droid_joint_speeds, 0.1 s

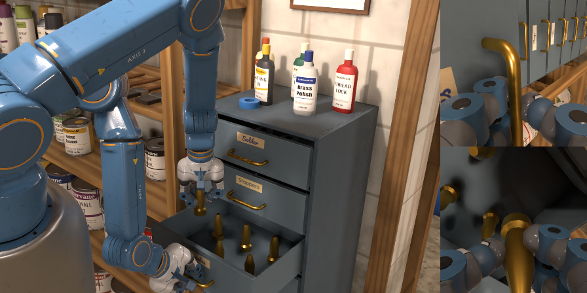R joints -1 59 2 101 -51 20 -83, 500 -85 164, 12 12 -99, -66 75 1, 12, tips 0 -17 115, 15 17 117, -16 17 117. L joints -44 101 2 92 -124 57 165, 378 -160 37, 71 0 -71, -71 0 -71, 1, tips 0 14 116, 15 -9 120, -15 -9 120. Torso joints 469. Camera -175 -744 692, 69 61 -39, 66 -75 1

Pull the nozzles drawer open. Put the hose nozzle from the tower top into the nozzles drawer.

[-0.07, 0.58, -0.25, -0.38, -0.18, -0.21, 0.03, 1.00, 0.000, 0.000, 0.000, 0.000, 0.000, 0.000, 0.000, 0.000, 0.000, 0.00, 0.00, 0.00, 0.00, 0.00, 0.00, 0.00, 1.00, 0.000, 0.000, 0.000, 0.000, 0.000, 0.000, 0.000, 0.000, 0.000, 0.000]
